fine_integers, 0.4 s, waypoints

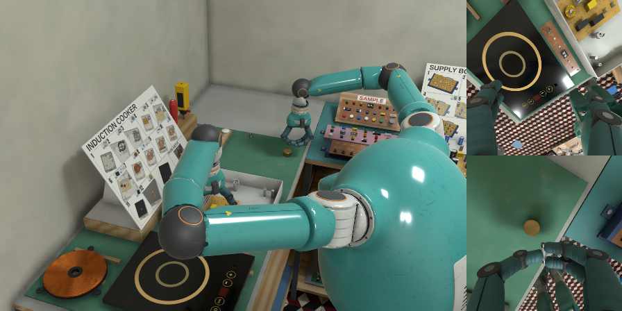R 504 -324 66, 1 0 -100, -59 -80 -1, 1, tips 0 -10 129, 12 8 131, -12 8 130. L 346 289 198, 0 -1 -100, -26 -96 1, 126, tips 0 75 145, 12 -74 147, -12 -74 147. Base. Camera -299 902 976, 56 -61 -55, -73 -68 1
50376,-32400,6567,-29811,9805,-142,71,0,-1000,12906,1151,766,13056,-1151,795,13007,34582,28917,19821,31062,-4164,-36,12610,0,7514,14545,1152,-7405,14655,-1152,-7405,14655,0,0,0

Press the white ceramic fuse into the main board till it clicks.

50056,-23875,9409,-29199,11465,-61,0,0,-817,12805,1151,537,12966,-1152,666,12920,34595,28915,19783,31060,-4165,-47,12610,0,7514,14545,1152,-7405,14655,-1151,-7405,14655,-3,-1,0
